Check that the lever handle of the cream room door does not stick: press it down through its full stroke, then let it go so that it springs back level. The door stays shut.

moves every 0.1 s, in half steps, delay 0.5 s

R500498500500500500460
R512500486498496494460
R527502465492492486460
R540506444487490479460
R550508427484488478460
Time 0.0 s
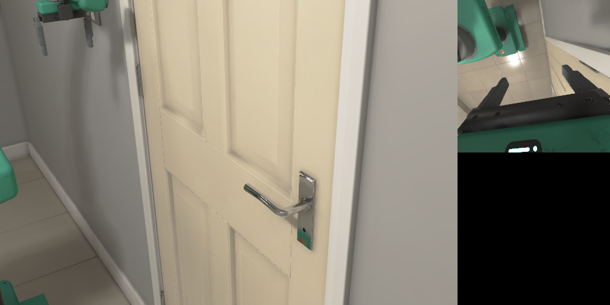C527 R394598596500600500584500554110e335524586

R558510415486488478463
R563512411486488478500
R564510408486490478500
R566510408484490478500
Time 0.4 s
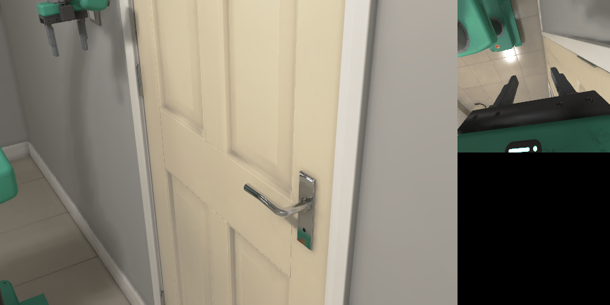C527 R399599589509599495581496558037e334524585

R566510408484488476500
R564510408484488476500e518514454
R564508408486488478500e518514449
R566510410486488478500e522516454
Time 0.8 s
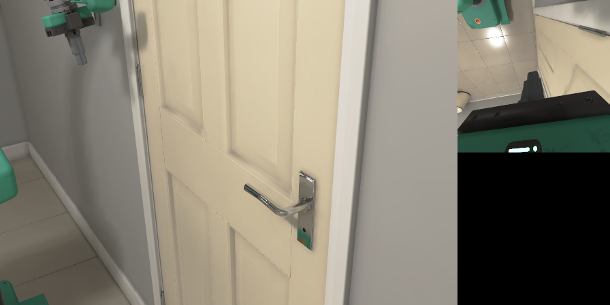C527 R412601570525596486575490566000e336526579

R566510410486488476500e524520453
R564508408484488476500e523522451
R562506409484488476500
R563506411486488476500
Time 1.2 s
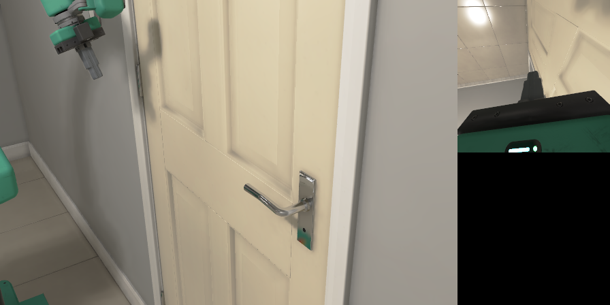C527 R426604550541589479567486573000e341529570

R565508410486488476500
R565508410486488476500
R565506410486490476500
R563504411486490476500
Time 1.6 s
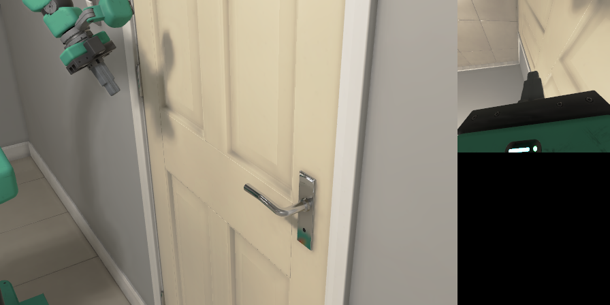C527 R440606530556579475557485581000e347533558

R565506412486488478500
R565506412484488476500
R559506419486488478500
R553504430487490479500
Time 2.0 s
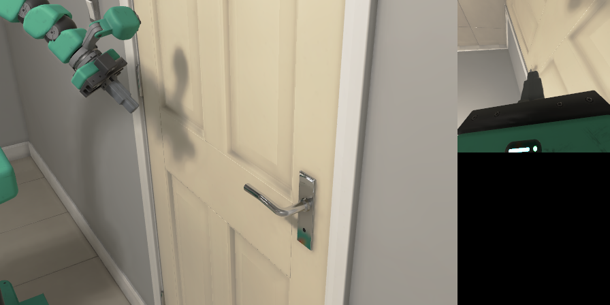C527 R454608510571566473547485587000e354540543

R545500436488492481500
R537502454492494486500
R524498464495496489500
R520498476494496492500
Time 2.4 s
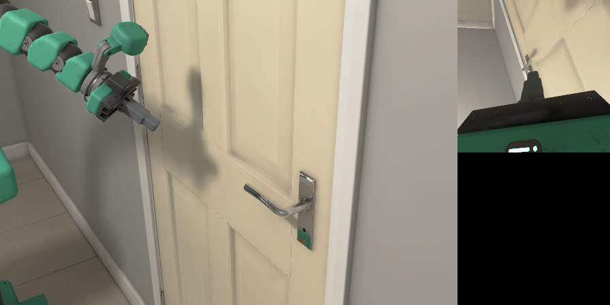C527 R467610492582551474537488592000e360551524

R520492474494498492500e510542487
R520500476495498493500e513544495
R520502474495498493500
R520508474495498493500e522552510
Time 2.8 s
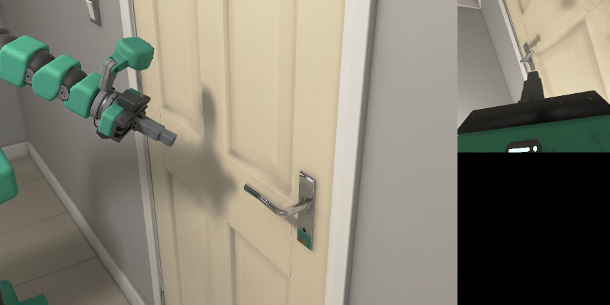C527 R475611481588541476531490595000e362564512

R518502475495496493500e524532510
R522506474495496493500e531526507
R523500471494498492500e534524503
R522498476494496492500e534528508
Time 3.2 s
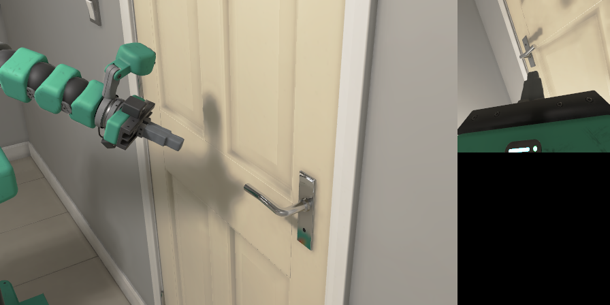C527 R479611475590536477528492596000e364575511

R522498474494496492500e536532509
R522498476494496490500e535536507
R520494474492494486500e536544502
R521496472492494486500e539552501
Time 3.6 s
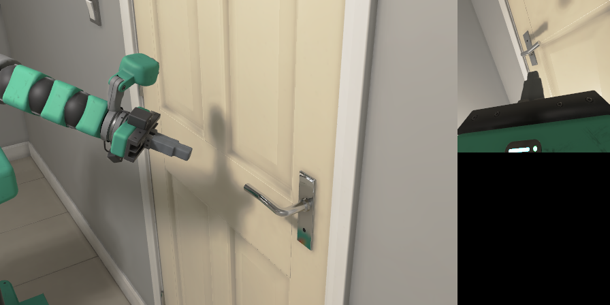C527 R483612469592531478525494597000e370581512

R517494478493494488500e535550501
R510494492e518528501
R501492497498500496500e504508500
hold
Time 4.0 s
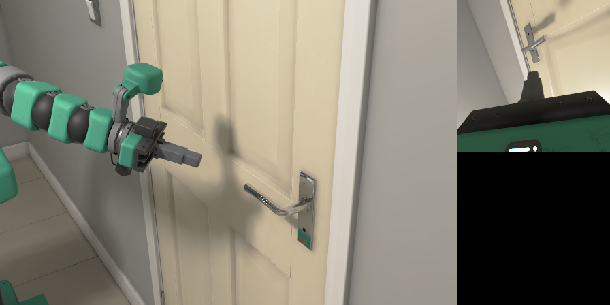C527 R488613463595523481521497598000e379589513

hold
R525504503497498493500e522524500
R552508506493494488500e549548497
R567516509490490487500e559562491
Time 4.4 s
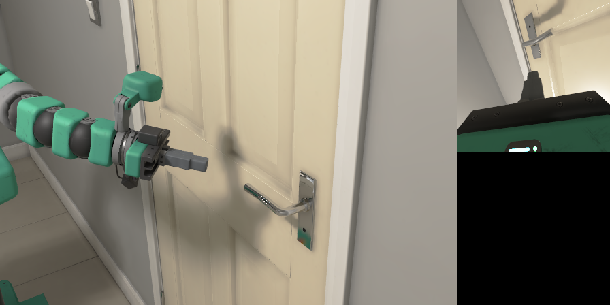C527 R491612460597518483518499598000e383595513

R571512514489490483500e562568487
R575514519488490481500e561570485
R570512523490490480500e557572485
R558512524490490482500e548574486
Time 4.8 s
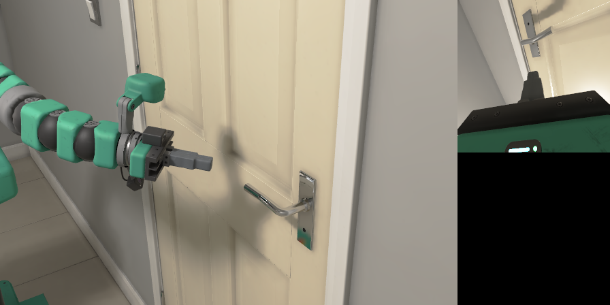C527 R496614460598513484516501599000e388600512

R545518529492490486500
R527526528489492485500e524592501
R509542522482496484500
R500558515478498483500e504616505
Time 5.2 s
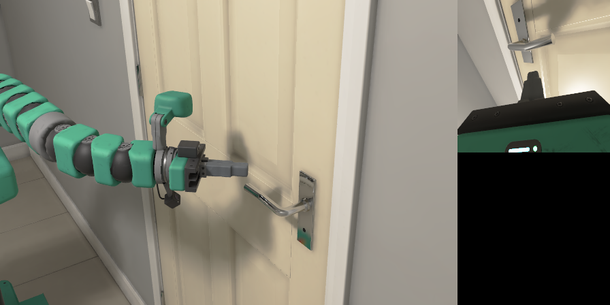C527 R512617463600500491509508599000e401614509

R499560507475500482500e501608491
R503560497476500484500e499602477
R507556491479500487500e501584465
R508552488485500489500e500566463
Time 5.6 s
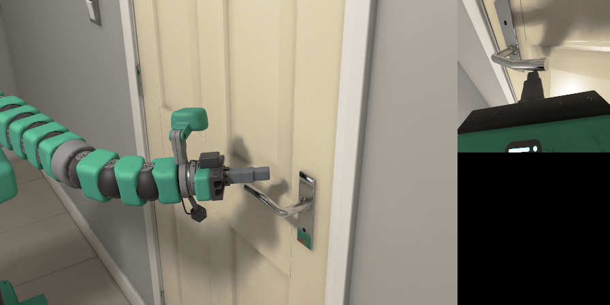C527 R519625468599490496505516599000e407633508

R508544488487500490500e500546463
R505530491e500526474
hold
hold
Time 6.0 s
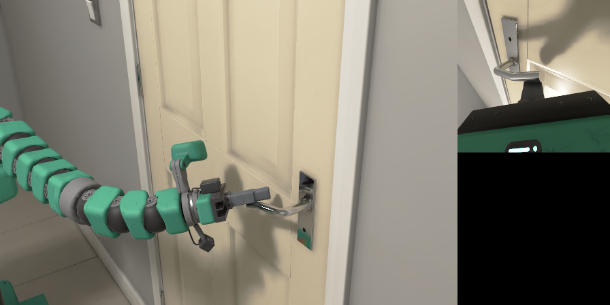C527 R519634468598479499507531595000e407648506

R503514497
R505520491
R508526488
R507522491
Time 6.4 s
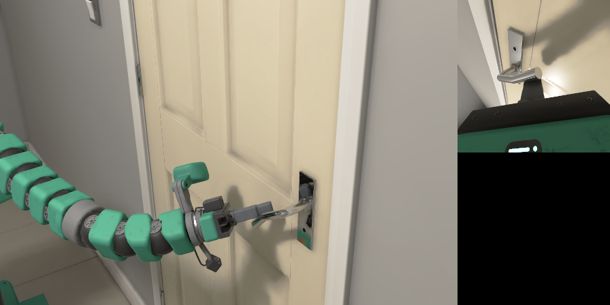C527 R520640466596473501509538592000e407658499

R505520491
R505520491
hold
hold
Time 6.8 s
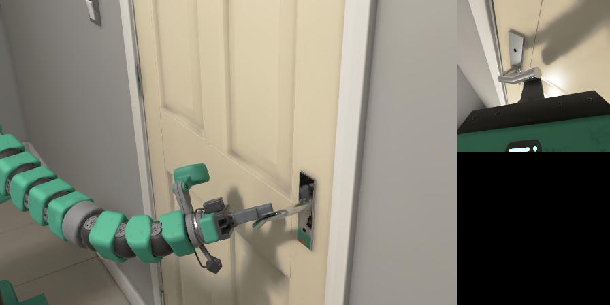C527 R520641466596473501509538592000e407658498

R503508497508500508500e498508510
R500496504513500510500
R496482512515500509500
R499472513518500512500
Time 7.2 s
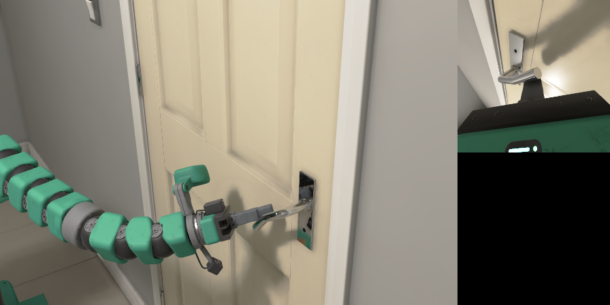C527 R520641466596473501509538592000e407658497

R498458512519500514500
R501450508521498515500e504400526
R505444502523498514500
R500446496521500513500e499406507
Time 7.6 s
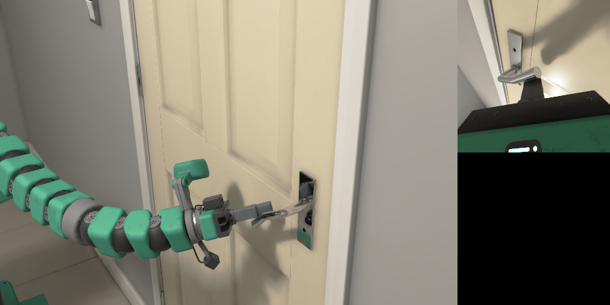C527 R519638467597477499508532594000e406657503

R487446495514500512500
R482458494507500506500e488454503
R488472498e494486500
Re501500502
